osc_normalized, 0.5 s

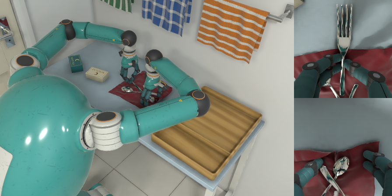R 493 -95 16, -1 0 -100, -100 1 1, 80, tips 0 -49 145, 12 48 147, -12 48 146. L 535 83 18, 0 -1 -100, 97 -24 0, 1, tips 0 9 145, 12 -9 147, -12 -9 147. Base. Camera -294 -730 966, 56 47 -68, 65 -76 1

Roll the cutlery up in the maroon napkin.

[0.000, 0.000, 0.000, 0.000, 0.000, 0.000, -0.28, 0.000, 0.000, 0.000, 0.000, 0.000, -0.009, 0.000, -0.006, 0.006, 0.010, 0.048, 0.005, 0.009, 0.008, -0.014, 1.00, 0.000, 0.000, 0.000, 0.000, 0.000, 0.000, 0.000, 0.000, 0.000, 0.000, 0.000, 0.000]
